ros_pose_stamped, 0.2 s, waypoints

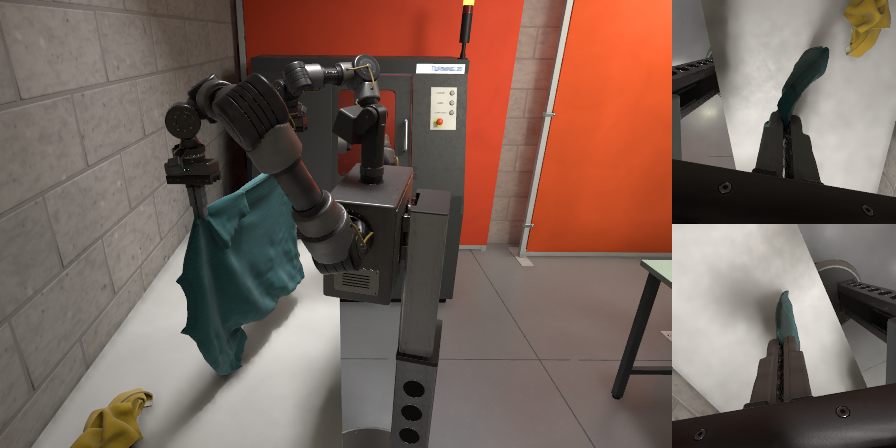R 388 -299 556, -8 0 -100, -100 0 8, 2. L 388 298 557, -8 0 -100, 100 0 -8, 4. Base. Camera -165 1141 934, 24 -89 -39, -96 -27 1
right_pose: {position: {x: 0.3876, y: -0.2990, z: 0.5562}, orientation: {x: 0.707, y: -0.706, z: -0.029, w: 0.029}}
right_gripper: {position: 0.0024}
left_pose: {position: {x: 0.3876, y: 0.2982, z: 0.5566}, orientation: {x: -0.706, y: -0.707, z: 0.028, w: 0.028}}
left_gripper: {position: 0.0042}
base: {forward: 0.0000, left: 0.0000, turn_left: 0.000}

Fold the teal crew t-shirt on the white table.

right_pose: {position: {x: 0.3865, y: -0.2976, z: 0.5566}, orientation: {x: 0.709, y: -0.704, z: -0.025, w: 0.025}}
right_gripper: {position: 0.0000}
left_pose: {position: {x: 0.3862, y: 0.2996, z: 0.5569}, orientation: {x: -0.704, y: -0.709, z: 0.026, w: 0.026}}
left_gripper: {position: 0.0055}
base: {forward: -0.0138, left: -0.0009, turn_left: 0.139}
